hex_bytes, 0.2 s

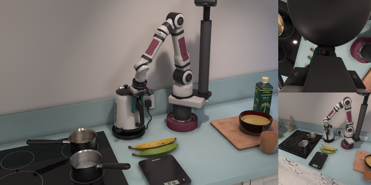R -42 732 1470, -14 97 18, 83 2 56, 24. Camera 896, -1 40 92, 100 4 0

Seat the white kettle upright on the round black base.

8207E282C7FD80F810FF9
